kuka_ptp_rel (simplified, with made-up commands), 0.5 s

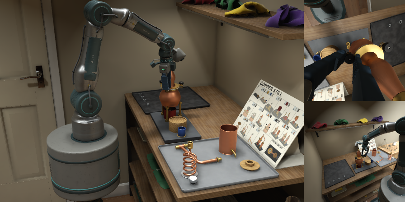R joints -12 7 115 10 52 39, 471 131 227, 9 16 -98, 52 83 18, 24. Torso joints 152. Base. Camera -52 -1567 825, 23 90 -36, 97 -26 -2

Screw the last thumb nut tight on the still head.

PTP_REL {A1 -3.85, A2 -0.55, A3 0.67, A4 -13.30, A5 -2.07, A6 70.45}
GRIP(14.5)
